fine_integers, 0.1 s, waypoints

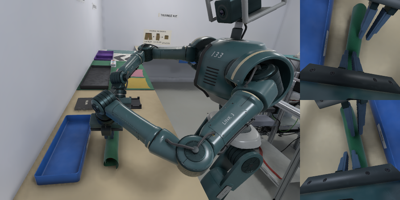R 483 21 64, 0 49 -87, 100 0 0, 12. L 516 89 63, 0 -43 -90, -100 2 -1, 12. Base. Camera 452 694 493, -13 -90 -41, -99 12 6
48341,2142,6408,-19330,-19302,-5113,1185,51595,8934,6286,19518,-19965,4490,1203,0,0,0

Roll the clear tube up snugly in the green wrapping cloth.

50363,2152,6306,-19321,-19299,-5102,1185,53275,8968,6185,19520,-19917,4404,5206,33,16,3
